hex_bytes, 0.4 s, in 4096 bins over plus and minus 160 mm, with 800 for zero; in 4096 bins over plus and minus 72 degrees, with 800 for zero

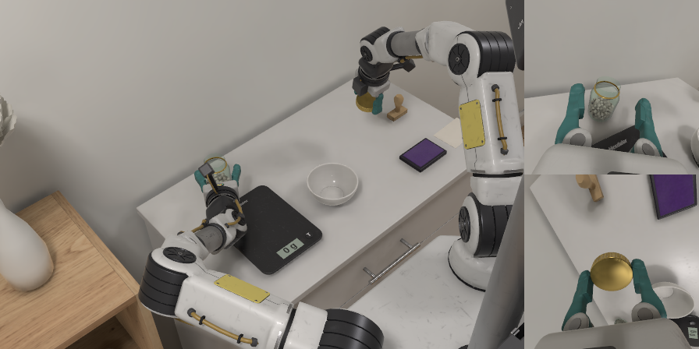R 191 949 1188, -3 96 29, 53 26 -81, 54. L -162 995 1005, -16 16 97, 99 0 16, 72. Camera 1113, -4 71 71, 100 6 0

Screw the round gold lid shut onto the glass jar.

8566CA77B8587DA6756008007FD7FC800800800000
